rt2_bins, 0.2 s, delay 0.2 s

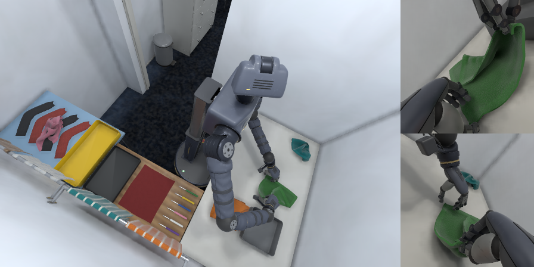R 524 -159 888, 5 13 -99, 36 92 14, 0, tips 16 40 125, 22 53 126, 4 49 126, -12 47 122, -27 49 109. L 508 11 817, 10 -4 -99, -96 25 -11, 42, tips 15 -18 124, 21 -75 125, 4 -75 125, -12 -76 122, -27 -78 109. Base. Camera 48 -497 2085, -10 38 -92, 85 51 12

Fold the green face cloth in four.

0 128 128 128 128 128 128 255 128 128 128 128 128 128 128 128 128 128 128 128 128 128 128 128 128 128 128 128 131 143 128 128 128 128 128 128 128 128 128 128 128 128 128 128 128 128 128 128
